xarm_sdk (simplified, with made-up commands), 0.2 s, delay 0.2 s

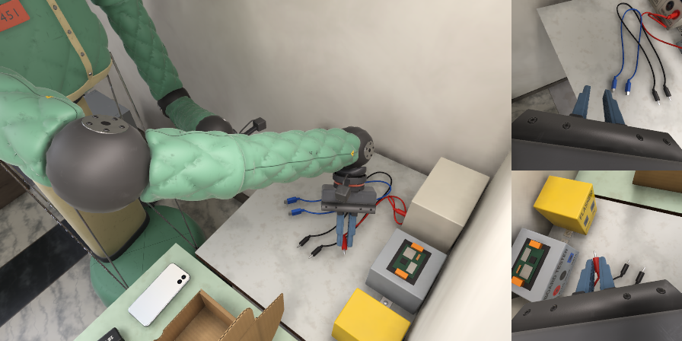R 852 59 92, 23 -53 -82, -92 -40 0, 10. L 601 158 88, 41 41 -82, 71 -71 0, 24. Base. Camera 953 -366 810, -40 53 -75, 85 52 -9
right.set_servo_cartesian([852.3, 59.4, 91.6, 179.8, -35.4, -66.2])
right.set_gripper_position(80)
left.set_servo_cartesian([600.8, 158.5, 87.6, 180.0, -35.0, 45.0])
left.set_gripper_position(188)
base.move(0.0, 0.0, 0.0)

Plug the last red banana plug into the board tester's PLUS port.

right.set_servo_cartesian([855.5, 110.7, 96.0, 180.3, -35.2, -30.5])
right.set_gripper_position(0)
left.set_servo_cartesian([601.3, 158.4, 87.8, 180.0, -35.0, 45.0])
base.move(-0.1, 0.0, 0.0)
